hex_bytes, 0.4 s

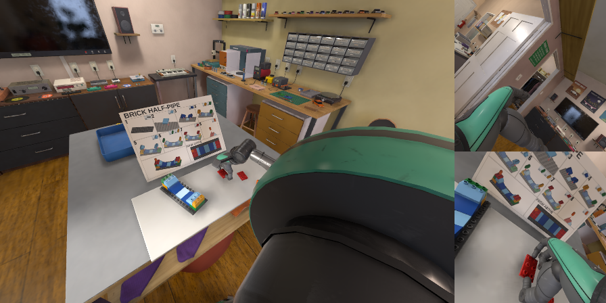R 3 523 505, 1 100 0, -56 1 83, 26, tips 16 18 107, 16 75 108, 6 44 65, -9 41 58, -21 40 52. L -484 129 -273, -31 2 95, 93 22 30, 96, tips 15 12 123, 21 -106 124, 4 -106 125, -13 -107 122, -28 -104 102. Base. Head -51 36. Camera 554, 2 62 79, 100 -4 0

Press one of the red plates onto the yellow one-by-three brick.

92A77876E7FD814481E1A80080080080080080080080D7ED7F48097FB800800800800800800800800800000800800800800800800800800800800800800800800800800800800800800
